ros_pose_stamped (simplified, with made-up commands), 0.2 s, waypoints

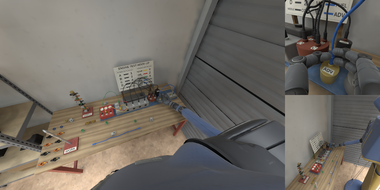R 806 -488 80, 92 35 -20, 37 -93 8, 4, tips 0 -15 158, 15 9 160, -15 13 159. Base. Camera 124 -33 1012, 62 -21 -75, -33 -94 0
pose: {position: {x: 0.8057, y: -0.4882, z: 0.0801}, orientation: {x: -0.755, y: -0.168, z: -0.627, w: 0.089}}
gripper: {position: 0.0037}
thumb: {thumb_x: 0.0000, thumb_y: -0.0153, thumb_z: 0.1576}
index: {index_x: 0.0152, index_y: 0.0088, index_z: 0.1605}
middle: {middle_x: -0.0152, middle_y: 0.0129, middle_z: 0.1593}
base: {forward: 0.0000, left: 0.0000, turn_left: 0.000}

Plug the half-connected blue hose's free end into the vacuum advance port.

pose: {position: {x: 0.8065, y: -0.4883, z: 0.0740}, orientation: {x: -0.755, y: -0.169, z: -0.627, w: 0.088}}
gripper: {position: 0.0206}
thumb: {thumb_x: 0.0000, thumb_y: -0.0240, thumb_z: 0.1585}
index: {index_x: 0.0152, index_y: 0.0212, index_z: 0.1595}
middle: {middle_x: -0.0152, middle_y: 0.0225, middle_z: 0.1602}
